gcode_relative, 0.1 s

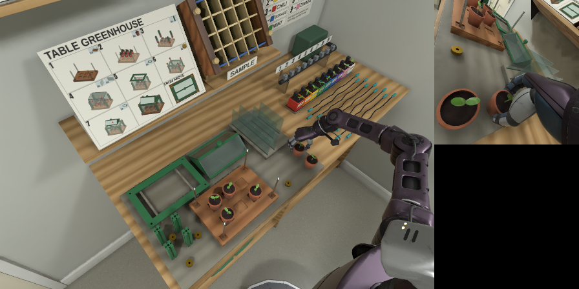R 467 -438 55, 0 0 -100, 70 71 0, 43, tips 13 10 105, 20 66 105, 5 65 105, -9 34 52, -17 33 47. Base. Camera 202 249 926, 45 -40 -80, -65 -76 2

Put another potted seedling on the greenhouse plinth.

G91 G1 X0.0 Y0.1 Z15.2 A0.0 B0.0 C0.0 S28.0
M100 (little) 0.1 0.0 -1.1
